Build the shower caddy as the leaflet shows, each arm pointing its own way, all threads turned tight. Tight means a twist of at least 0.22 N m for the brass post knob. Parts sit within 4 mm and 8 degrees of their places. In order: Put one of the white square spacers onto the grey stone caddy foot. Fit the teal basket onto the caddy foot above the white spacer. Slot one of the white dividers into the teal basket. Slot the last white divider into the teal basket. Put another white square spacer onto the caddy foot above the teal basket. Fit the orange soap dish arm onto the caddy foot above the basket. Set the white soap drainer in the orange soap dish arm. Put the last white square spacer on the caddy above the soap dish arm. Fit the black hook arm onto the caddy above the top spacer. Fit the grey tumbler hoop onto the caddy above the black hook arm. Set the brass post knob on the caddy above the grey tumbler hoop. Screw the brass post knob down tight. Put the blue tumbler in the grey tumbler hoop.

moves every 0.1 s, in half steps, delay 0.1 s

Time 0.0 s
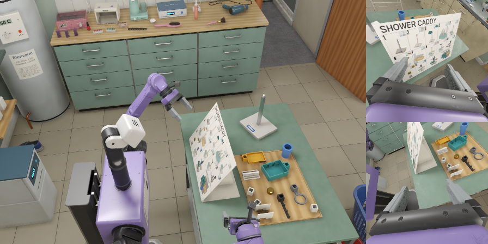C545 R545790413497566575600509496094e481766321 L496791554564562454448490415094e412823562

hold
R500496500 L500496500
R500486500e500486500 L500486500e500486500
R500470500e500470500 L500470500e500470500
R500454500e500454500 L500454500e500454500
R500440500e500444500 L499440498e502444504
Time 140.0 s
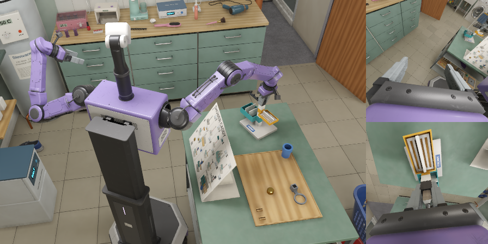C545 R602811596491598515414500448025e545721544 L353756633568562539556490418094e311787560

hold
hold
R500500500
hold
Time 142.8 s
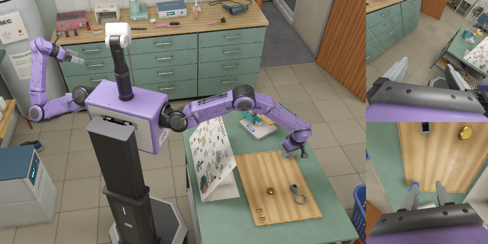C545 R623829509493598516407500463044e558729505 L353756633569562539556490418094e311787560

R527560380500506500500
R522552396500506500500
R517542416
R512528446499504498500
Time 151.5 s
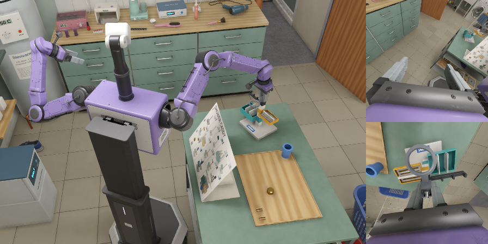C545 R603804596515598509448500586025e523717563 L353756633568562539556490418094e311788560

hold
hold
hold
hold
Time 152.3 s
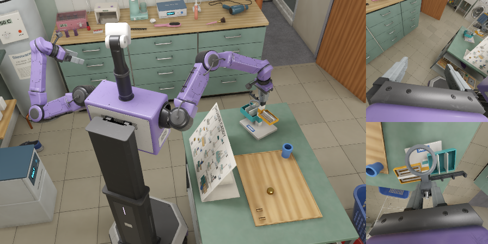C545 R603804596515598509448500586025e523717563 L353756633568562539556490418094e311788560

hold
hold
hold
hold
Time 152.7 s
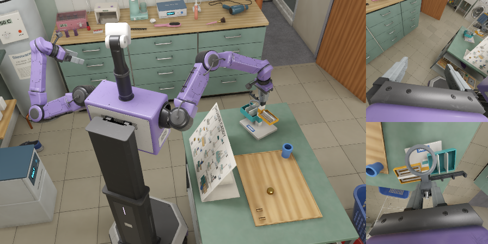C545 R603804596515598509448500586025e523717563 L353756633568562539556490418094e311788560

hold
hold
hold
hold
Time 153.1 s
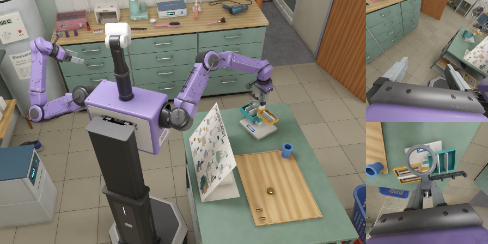C545 R603804596515598509448500586025e523717563 L353756633568562539556490418094e311788560

hold
hold
hold
hold
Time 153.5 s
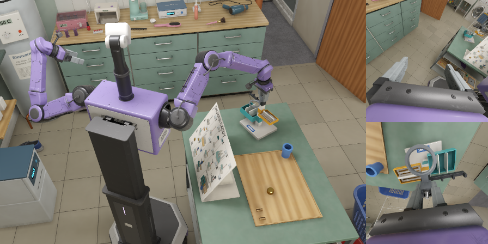C545 R603804596515598509448500586025e523717563 L353756633568562539556490418094e311788560

hold
hold
hold
hold
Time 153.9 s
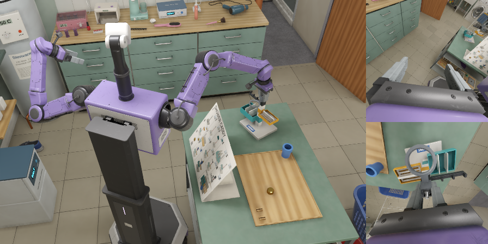C545 R603804596515598509448500586025e523717563 L353756633568562539556490418094e311788560

hold
hold
hold
hold
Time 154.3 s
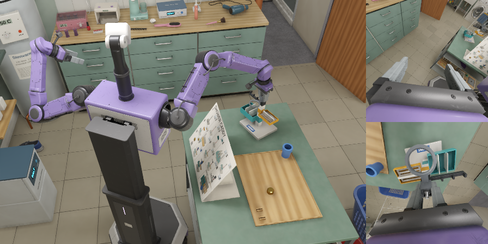C545 R603804596515598509448500586025e523717563 L353756633568562539556490418094e311788560

hold
hold
hold
hold
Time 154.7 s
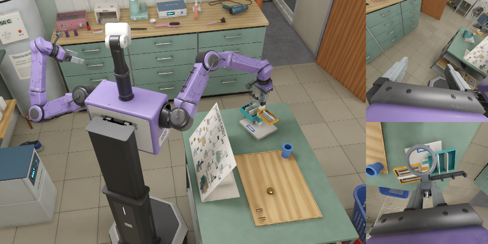C545 R603804596515598509448500586025e523717563 L353756633568562539556490418094e311788560

R503502501500500500527
hold
hold
R500500500
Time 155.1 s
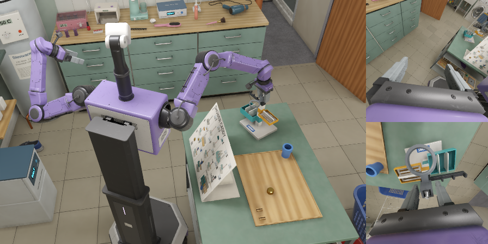C545 R603804596515598509448500586052e523717563 L353756633568562539556490418094e311788560

hold
hold
R499496498
R496474497
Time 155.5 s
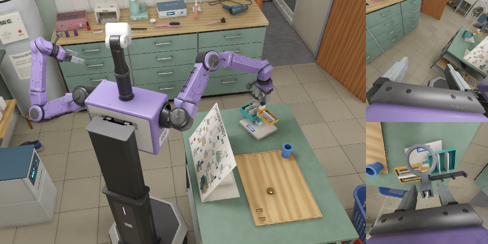C545 R603804596515598509448500586052e523717563 L353756633568562539556490418094e311788560

R492446493
R488414481500498500500e472458481
R486398460500494500500e468446469
R489412427499488503500e476444458
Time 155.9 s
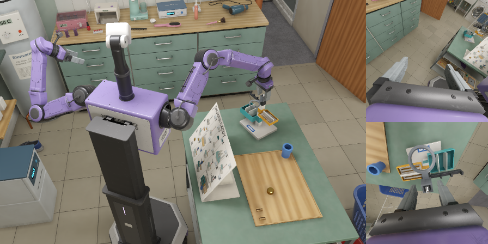C545 R602795595515598509448500585052e519711561 L353756633568562539556490418094e311788560

R496442394498484505500
R502486370497480506500
R507518358495478507500
R504544358494476506500
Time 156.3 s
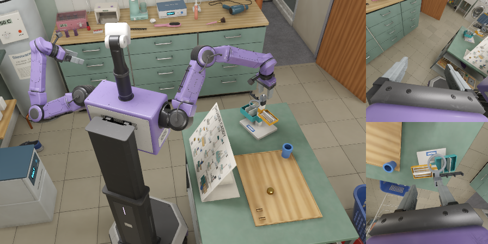C545 R601786578512599509440500580052e519703551 L352756633569562539556490418094e311788560

R501558361494478506500e532484454
R497566366496478505500e536492456
R496570369496480505500
R495576371496480505500
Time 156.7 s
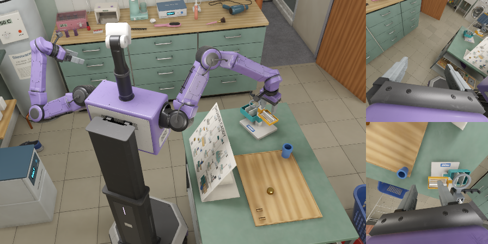C545 R602795555508599508430500572052e525700543 L353756633569562539556490418094e311788560

R496578373495480503500
R496582373495480503500
R494582374495480503500
R494582374495480503500
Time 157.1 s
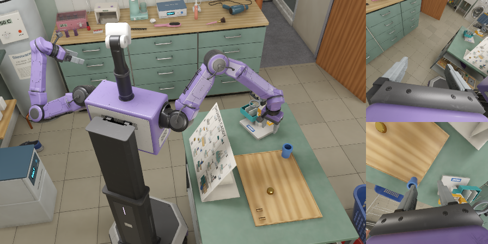C545 R601808534505600507423500563052e533702534 L353756633569562539556490418094e311788560

R494580374495480503500e559530444
R494582374495480503500e558536442
R494582374493480504500e556540439
R494582374493480504500e556546430
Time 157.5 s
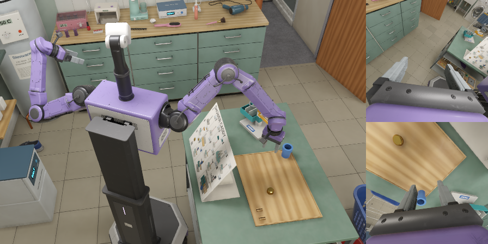C545 R600821514503600505416500554052e543707524 L353756633569562539556490418094e311788560

R495580376494480501500e552550427
R496578378494482501500
R496574385496482500500
R495562405496486502500e533550451
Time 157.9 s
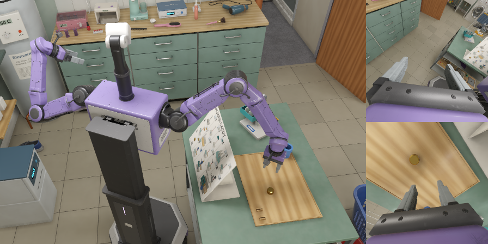C545 R599835493501600502410500544052e551716512 L353756633569562539556490418094e311788560

R497546429496488500500e526542473
R498526458e516526492
Re509514500
hold
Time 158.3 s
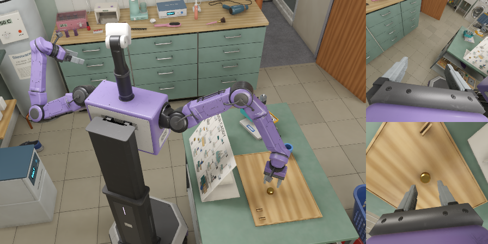C545 R599842482500600500408500538052e555721508 L353756633568562539556490418094e311787560

R500500500500500500500
hold
hold
hold
hold
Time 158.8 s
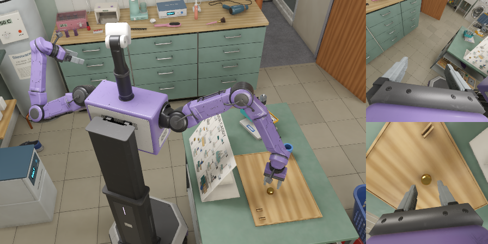C545 R599842482500600500408500538052e555721508 L353756633568562539556490418094e311788560

R502520499
R502540499
R504562498
R503566496
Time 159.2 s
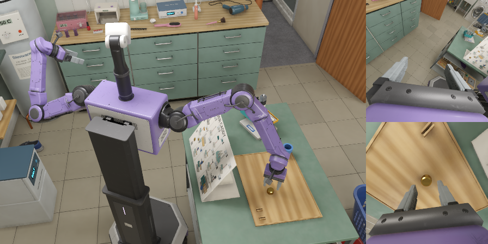C545 R599847482500600500408500538052e556725507 L353756633569562539556490418094e311788560

R502558499
R502544499
hold
R500510500
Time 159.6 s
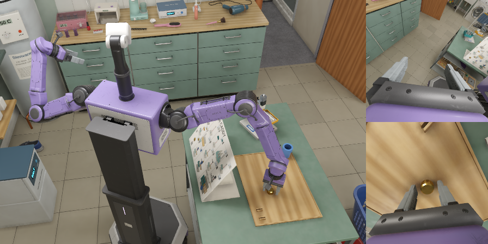C545 R600856481500600500408500538052e559731505 L353756633568562539556490418094e311788560

hold
hold
R500500500500500500460
R500500500500500500460
R500500500500500500460
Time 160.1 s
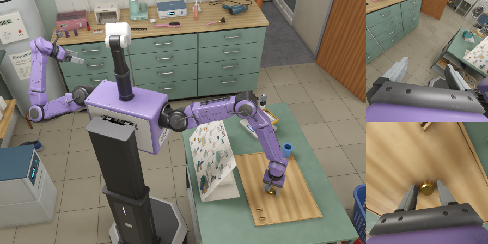C545 R600856481500600500408500538031e559731504 L353756633568562539556490418094e311788560

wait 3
R500496500
R499474507500498500500
R500448518500494500500
R501424545500484500500
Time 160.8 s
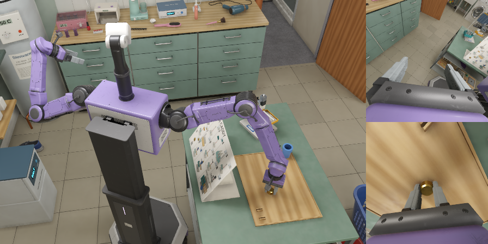C545 R600854482500600500407500538031e558729505 L353756633568562539556490418094e311788560

R501410570500474500500
R502410594500466500500
R502412607500460500500
R504418615500458500500
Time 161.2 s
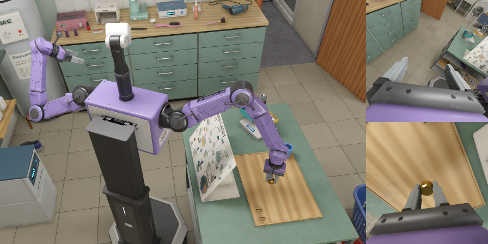C545 R600840493501600500403501524031e552717514 L353756633568562539556490418094e311788560

R504420618501456502500e455448565
R504420618501456502500
R502420619501456502500
R502420619500456500500
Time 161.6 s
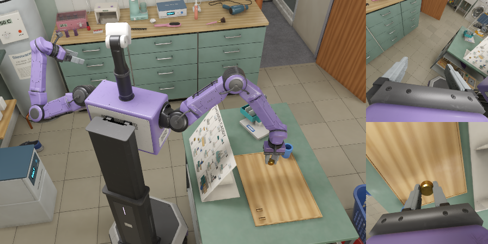C545 R601827512500600500400500500031e545709524 L353756633568562539556490418094e311787560

R503420621500456500500
R504420620500456500500
R504422620500456500500
R503424621500456500500
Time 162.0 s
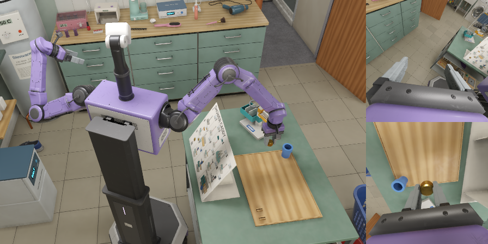C545 R601814532500600500403500475031e537703530 L353756633568562539556490418094e311787560

R503426621500456500500e469488532
R502430623500454500500e477494533
R503434625501454502500e483502532
R503440630503452501500e492508531
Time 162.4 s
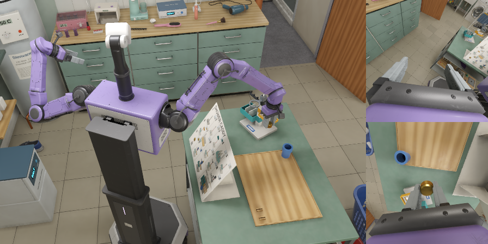C545 R601802552500600499413500451031e533702536 L353756633568562539556490418094e311787560

R504448631503452501500
R503456634502452499500
R505464633500452500500
R505472629500454500500
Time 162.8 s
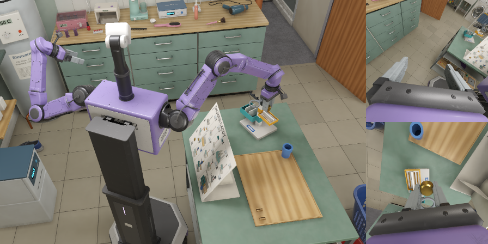C545 R602794573500600500429500429031e533705542 L353756633568562539556490418094e311787560

R504482618502456499500
R501490597502464499500
R501494570502474499500
R501496540
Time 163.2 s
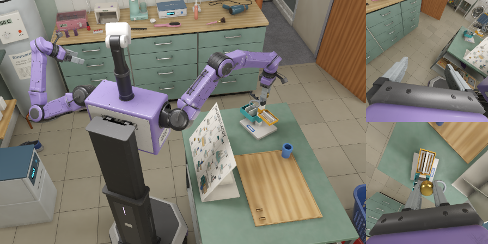C545 R603791592500600499448500415031e536712548 L353756633568562539556490418094e311788560

R500498518502494499500
hold
hold
hold
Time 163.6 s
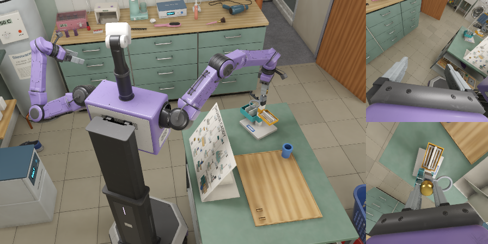C545 R603791596500600500452500412031e537714549 L353756633568562539556490418094e311788560

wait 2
R500506500
R499512498498498501500
R499520498
R500522500
